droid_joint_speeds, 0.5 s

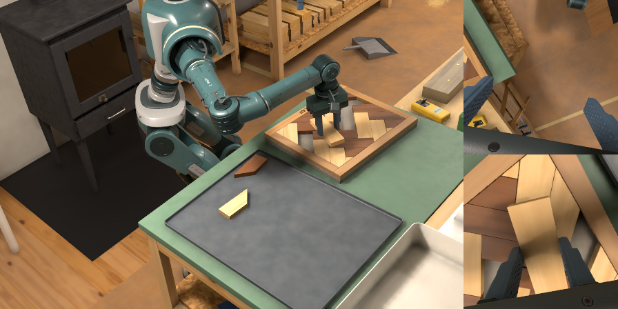R joints 58 80 -47 100 -93 99 94, 412 -459 89, 5 2 -100, -97 -23 -6, 43. L joints 128 10 -96 78 -53 99 -111, 417 -7 300, 0 0 -100, 0 100 0, 110. Torso joints 327. Base. Camera 46 -1815 1125, 4 78 -62, 99 -12 -9

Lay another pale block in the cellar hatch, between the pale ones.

[0.24, -0.68, -0.22, -0.16, -0.39, 0.07, 1.08, 0.66, 0.00, 0.00, 0.00, 0.00, 0.00, 0.00, 0.00, 0.00, 0.001, 0.000, 0.000, 0.000]
